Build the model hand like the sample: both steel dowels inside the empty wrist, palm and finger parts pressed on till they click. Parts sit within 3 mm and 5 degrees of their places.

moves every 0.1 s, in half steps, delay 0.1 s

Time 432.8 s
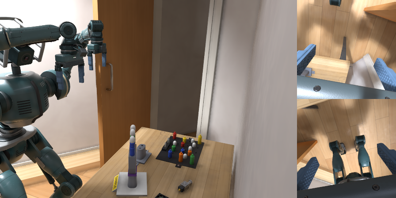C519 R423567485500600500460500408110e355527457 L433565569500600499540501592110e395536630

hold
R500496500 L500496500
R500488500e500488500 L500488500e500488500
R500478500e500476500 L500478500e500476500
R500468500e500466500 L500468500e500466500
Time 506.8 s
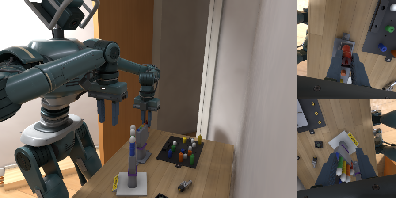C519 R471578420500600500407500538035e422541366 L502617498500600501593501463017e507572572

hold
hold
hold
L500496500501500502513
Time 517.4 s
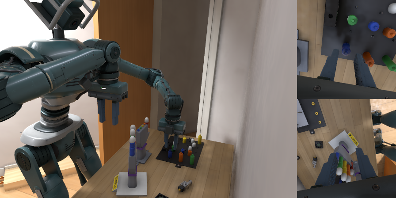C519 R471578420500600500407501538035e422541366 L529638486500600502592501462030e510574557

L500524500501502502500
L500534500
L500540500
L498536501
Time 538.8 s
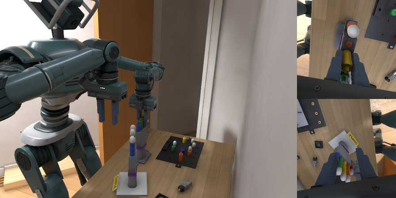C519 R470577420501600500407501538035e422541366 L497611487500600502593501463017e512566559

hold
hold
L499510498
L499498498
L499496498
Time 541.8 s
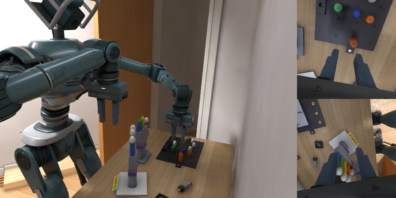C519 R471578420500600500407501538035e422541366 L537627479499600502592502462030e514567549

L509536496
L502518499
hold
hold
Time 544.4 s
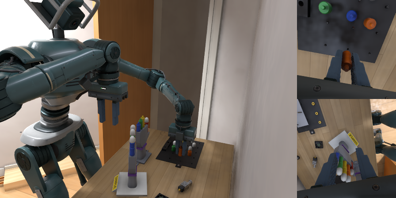C519 R471578420500600500407500538035e422541366 L539639480499600502592501462017e512573546

L464412548e505460563
L453418552501498502500e500462567
L445422551e496466562
L438426543
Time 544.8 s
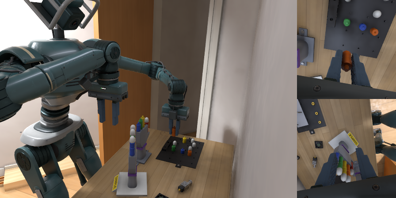C519 R471578420500600500407500538035e422541366 L531620490499600501593501463017e513565559

L428430535
L417436519
L410446503500498500500
L410470488
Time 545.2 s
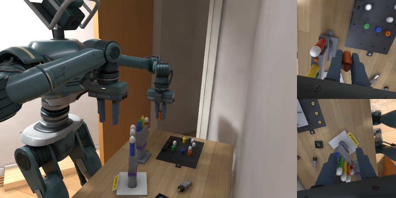C519 R471578420500600500407500538035e422541366 L514604495500600501593501463017e511560569

L417496483
L444516486
L475524493
L492518497
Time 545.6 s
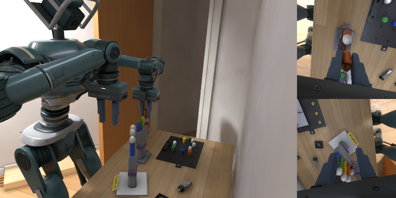C519 R471578420500600500407500538035e422541366 L500604492500600501593501463017e512560565

hold
hold
hold
L501510502
L501518502
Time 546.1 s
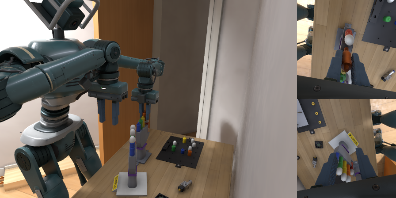C519 R471578420500600500407501538035e422541366 L499606492499600501593501463017e512561564

L500520500
L500520500
L500520500
L500520500
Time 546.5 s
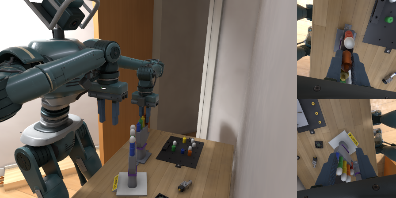C519 R471578420500600500407501538035e422541366 L499610492499600502593501463017e512563565

L500520500
L500524500
L500526500
hold
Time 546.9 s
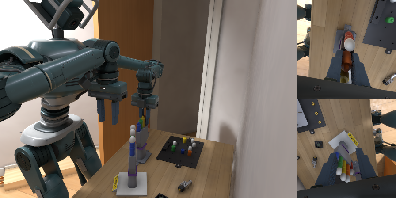C519 R470577420501600500407501538035e422541366 L499611493500600501593501463017e511564565

hold
L500510500
L500498500
L500496500
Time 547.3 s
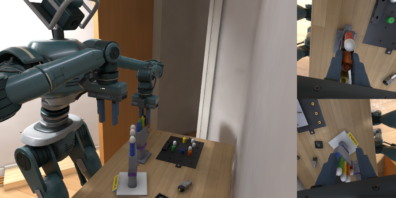C519 R471578420500600500407500538035e422541366 L499611493500600501593501463017e511564565

hold
hold
hold
L500496500500500500513
hold
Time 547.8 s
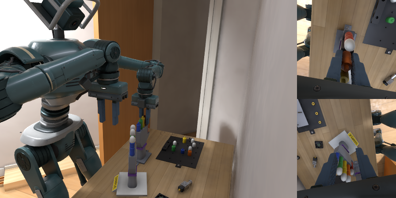C519 R471578420500600500407500538035e422541366 L499611493500600501593501463017e511564565

L500496500
hold
L500500500
L500492500
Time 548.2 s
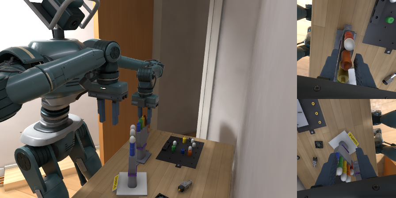C519 R471578420500600500407501538035e422541366 L500611493500600501593501463030e511564565

L500478500
L502452499e507470497
L511432500500498500500
L538446502500490500500
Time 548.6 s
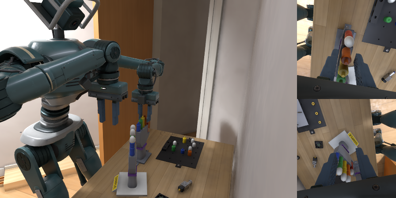C519 R471578420500600500407500538035e422541366 L500605492499600501593501463030e512561565

L566478503501482502500
L578518504501478502500
L578552504500476500500
L573572504500472500500
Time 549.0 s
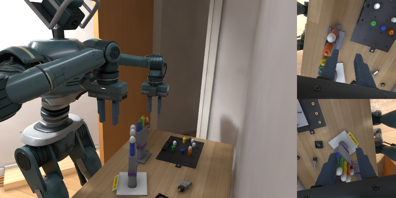C519 R471578420500600500407500538035e422541366 L512600493498600501597502474030e513557566

L569576504499472498500
L564578502499472498500
L562580502499472498500
L562582502502472499500
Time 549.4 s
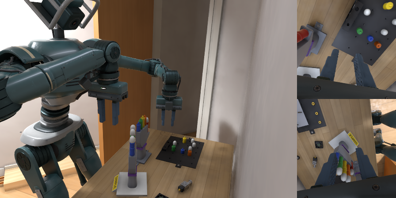C519 R471578420500600500407501538035e422541366 L527616494498600501600502495030e511564566

L559582501502476499500
L553578502499480498500
L546570502499484498500e499520481
L535552501499490498500
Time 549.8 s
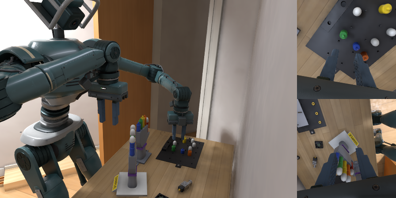C519 R471578420500600500407501538035e422541366 L540633495498600502599502514030e510570562

L521530498
L509514501
hold
hold
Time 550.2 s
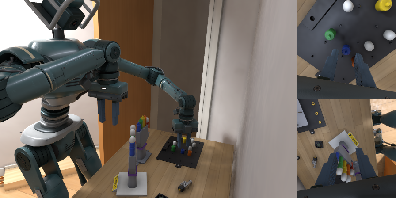C519 R471578420500600500407501538035e422541366 L545641495499600501598501518030e510573559

hold
L500508500
L500518500
L499528498
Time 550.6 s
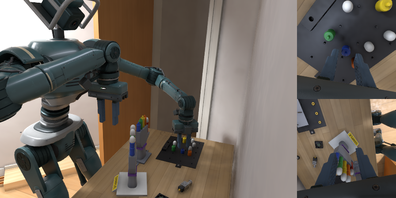C519 R471578420500600500407501538035e422541366 L545642496499600501598501518030e510573559

L499532498
L500528500
L498520501
hold
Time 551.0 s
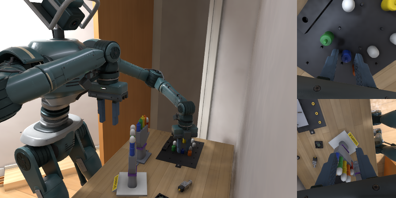C519 R471578420500600500407500538035e422541366 L545649495499600501598501518030e509576558

L500502500
L502500499500500500470
hold
hold
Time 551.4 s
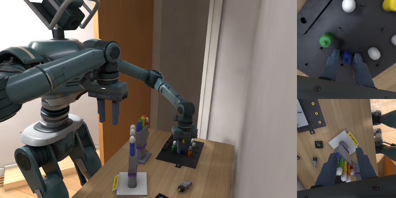C519 R471578420500600500407501538035e422541366 L545649496499600502598501518022e509576557

hold
hold
hold
L500488500
L497472499
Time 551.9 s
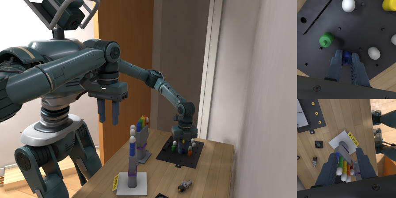C519 R471578420500600500407501538035e422541366 L545649495499600501598501518017e509576557

L490448496500502500500
L480428493500506500500
L467416488500512500500
L453414485501518502500e510462509
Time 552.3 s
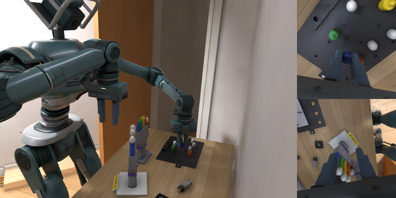C519 R471578420500600500407500538035e422541366 L543638494499600501599500516017e510572560

L442418481501522502500
L437424479500524500500
L432428478500526500500
L430432477501526502500
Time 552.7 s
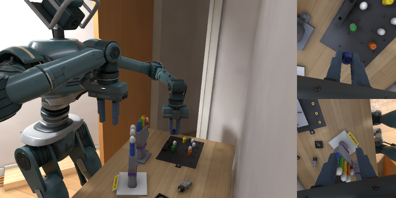C519 R471578420500600500407500538035e422541366 L531620490500600501600500500017e512565561

L425436475501526502500
L421440472500526500500
L419446471500526500500
L419452471501524502500e511474459
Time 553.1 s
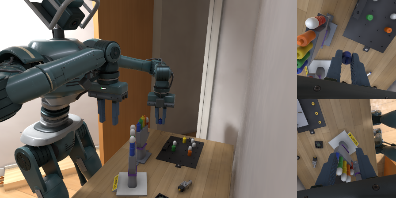C519 R471578420500600500407500538035e422541366 L514606484500600501598500480017e514561557

L419462473501520502500e511460459
L425478477500516500500e508468462
L447498483
L475512491501502502500
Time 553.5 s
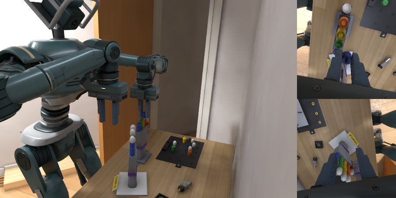C519 R471578420500600500407501538035e422541366 L497597478500600501594500465017e516554548

L492512497
hold
hold
L500500500
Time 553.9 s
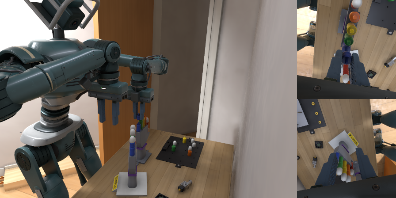C519 R471578420500600500407500538035e422541366 L493599477499600502593501464017e516555546

L500502500
L500510500
L500518500
L500520500
L500518500499500498500
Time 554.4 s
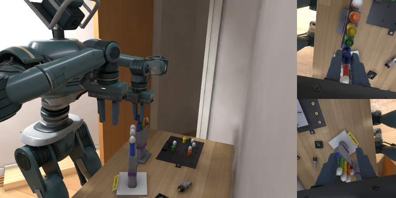C519 R471578420500600500407501538035e422541366 L493601477499600502593501464017e516556546

L500518500
L500520500
L500520500
L501526502
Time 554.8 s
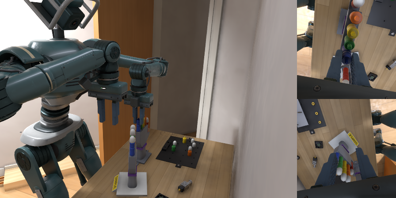C519 R471578420501600500407501538035e422541366 L493604477500600501593500464017e516558547

hold
hold
L500510500
L500498500
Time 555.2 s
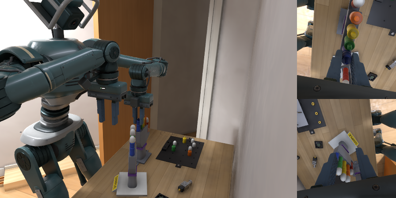C519 R470578420501600500407501538035e422541366 L493605477501600501593500464017e516558547

L500496500
hold
hold
hold
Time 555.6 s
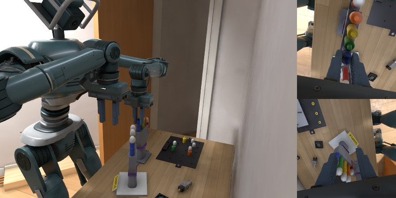C519 R471578420500600500407500538035e422541366 L493605477500600501593500464017e516558547

L500496500500502500513
hold
L498496501501500502500
hold
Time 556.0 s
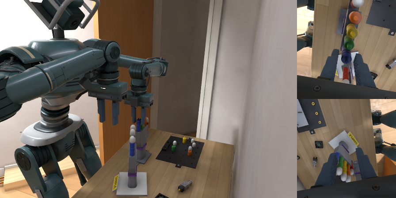C519 R471578420500600500407501538035e422541366 L493604477500600501593500463030e516558547

hold
L502492499499500498500
L504480500
L514458507
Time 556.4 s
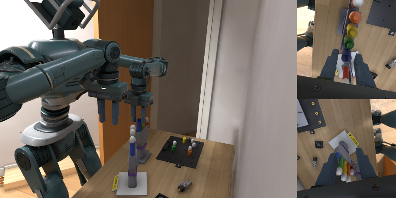C519 R471578420500600500407500538035e422541366 L494603477500600501593500463030e516558547

L528446516
L551472529
L570508538
L575538540
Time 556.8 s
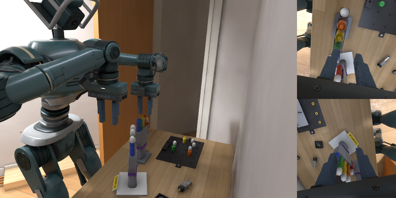C519 R471578420500600500407501538035e422541366 L502595481500600501593500463030e516553551

L572556537500502500500
L564566534
L559568532
L556572531e488518529
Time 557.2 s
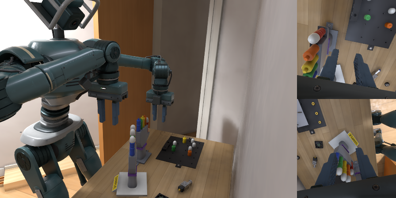C519 R471578420500600500407501538035e422541366 L517608490499600501593501462030e513558563

L554576530
L551578529500502500500
L548578526
L542576522
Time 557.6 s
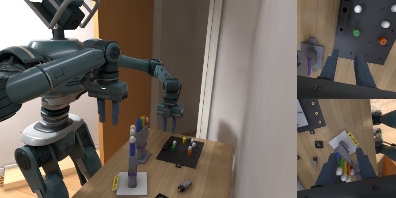C519 R471578420500600500407501538035e422541366 L529625497499600501592501462030e511563568

L533570517
L520552511
L509532505
L503514501
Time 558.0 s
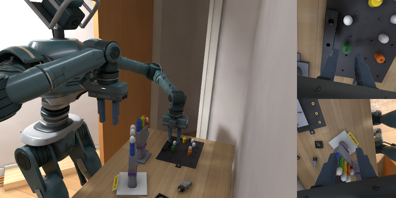C519 R471578420500600500407500538035e422541366 L535639500499600501592501462030e509568568

hold
hold
L500510500
L499522498
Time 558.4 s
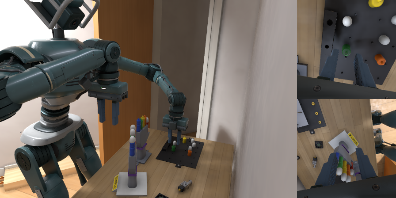C519 R471578420500600500407501538035e422541366 L535640500500600501592501462030e509569568

L499532498
L500536500502500499500
L500532500
L500522500
